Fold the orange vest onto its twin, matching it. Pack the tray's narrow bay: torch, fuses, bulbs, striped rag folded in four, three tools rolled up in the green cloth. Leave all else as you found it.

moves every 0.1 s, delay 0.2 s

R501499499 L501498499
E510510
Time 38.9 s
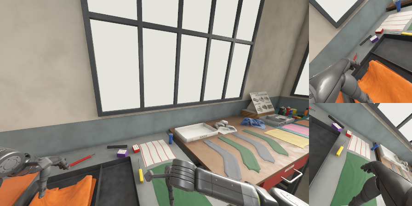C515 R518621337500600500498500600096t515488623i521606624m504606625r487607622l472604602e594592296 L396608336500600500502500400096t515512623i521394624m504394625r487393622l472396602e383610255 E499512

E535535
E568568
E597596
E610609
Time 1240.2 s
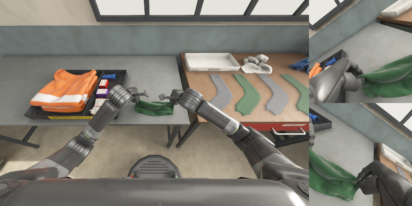C555 R522624333488599506506495600000t515545622i521555625m503553624r487549622l472551609e593606274 L471624336511599506508505400000t515456622i521442626m504448624r487450622l473448610e415619267 E500552

R499508495
R499507496
R499506497
R500504498500499500500
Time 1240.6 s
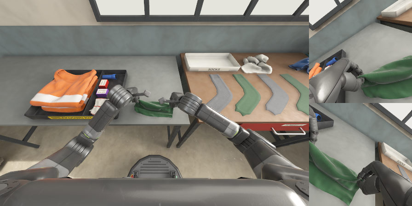C555 R522628331488599506505495600000t515545622i521555625m503553624r487549622l472551609e594608271 L471624336511599506508505400000t515456622i521442626m504448624r487450622l473448610e415618267 E500552

R500502499
R500501499
hold
hold
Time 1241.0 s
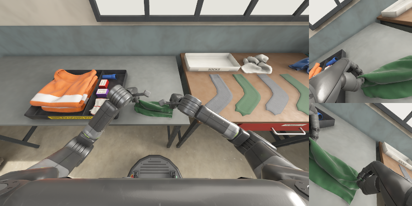C555 R522630330488599506504495600000t515545622i521555625m503553624r487549622l472551609e594608270 L471624336511599506508505400000t515456622i521442626m504448624r487450622l473448610e415618267 E500552

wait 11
R500500499
hold
R500501498
R500502497
R500503497
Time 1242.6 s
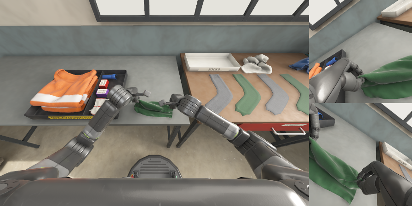C555 R522630330488599506504495600000t515545622i521555625m503553624r487549622l472551609e594608270 L471624336511599506508505400000t515456622i521442626m504448624r487450622l473448610e415619267 E500552

R500503497
R500502497
R499501498
hold
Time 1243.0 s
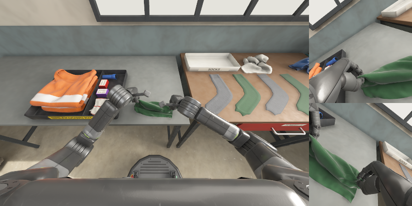C555 R522631329488599506504495600000t515545622i521555625m503553624r487549622l472551609e595609269 L471624336511599506508505400000t515456622i521442626m504448624r487450622l473448610e415619267 E500552

R500500499
hold
R500499499
hold
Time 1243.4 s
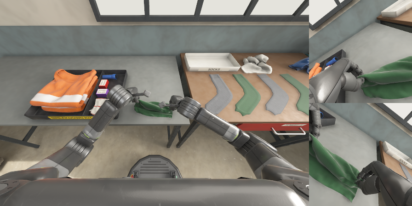C555 R522632329488599506504495600000t515545622i521555625m503553624r487549622l472551609e595609269 L471624336511599506508505400000t515455622i521442626m504448624r487450622l473448610e415618267 E500552

hold
Rt506532480i498477489m501491495r500501500l500501500
Rt503514492i499490495m501499498r500508500l499507501
Rt501491501i500505499m501509501r500517501l499512501
Rt500483502i500511500m501513501r500512500l501514500
Rt501480503i499512500m500512501r500509499
Rt500488502i500507501m500506501r500504499l501507499
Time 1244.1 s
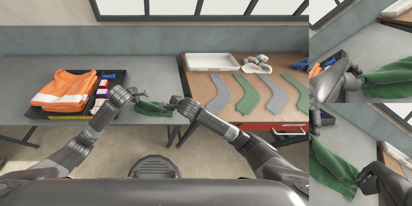C555 R522632329488599506504495600001t515542622i521558624m504559624r487561622l471560610e595609268 L471624336511599506508505400000t515455622i521442626m504448624r487450622l473448610e415619267 E500552

Rt500496501r500503500
Rm500499500l500502500
Rt500501500i500499500
hold
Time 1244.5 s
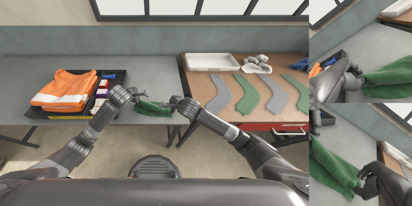C555 R522632329488599506504495600026t515526625i521567626m504567625r487566622l472569609e595609268 L471624336511599506508505400000t515455622i521442626m504448624r487450622l473448610e415618267 E500552

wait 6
R500497500t500495500i500506500m500506500r500506500l500505500 L500498500501500499500
R501495500t500489500i500511500m500511500r500512500l500511500
R501492500t500485500i500515500m500515500r500513500l501512500 L499498499500501498500
R502490499t500483500i500517500m500517500r500515500l501514500 L499499499500501497500
R502486500t500482500i500517500m500517500r500518500l500514498 L499499499500501497500
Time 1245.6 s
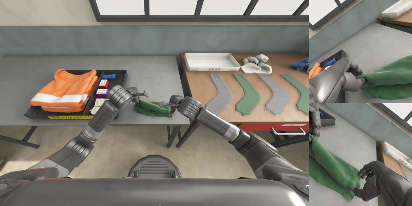C555 R522631329488599506504495600040t515519625i521575626m504575625r487575622l472577610e595609269 L471624336512599506508506400000t515455622i521442626m504448624r487450622l473448610e415619266 E500552

R502484501t500484500i500515500m500516500r500517500l500512497 L499499499501502496500
R501484502500499500500l500509496 L499498500501503494500
R499485504500498500500l499507497 L498498500501504492500
R495488507500498499500m500501500 L498498500500505492500
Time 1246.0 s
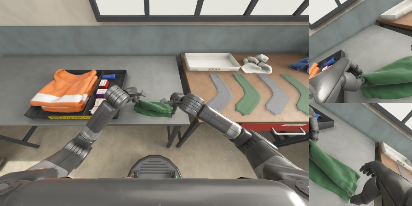C555 R523626329488599506504495600083t515498625i521596626m504596626r487596622l473593608e595608270 L471624336517598507505506400000t515455622i521442626m504448624r487450622l473448610e413619265 E500552

R492492510500497499500 L498498499500505493500
R490496511500497499500e493495513 L499498500500504493500
R490497511500497500500 L499498500500503494500
R491498510500498499500 L499498499500503495500
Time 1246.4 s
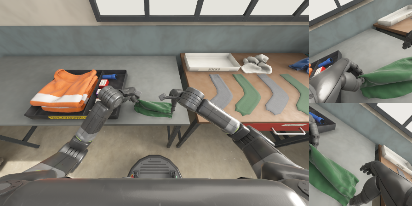C555 R521622332489599505501495600088t515495625i521598626m504598625r487598622l472597606e593606274 L471623336527596505500506400000t515455622i521442626m504448624r487450622l473448610e410619261 E500552

R493498508500498499500 L499498499500503496500
R494498505500498500500 L499499499500502497500
R496498504 L499499500500501498500
R498499502
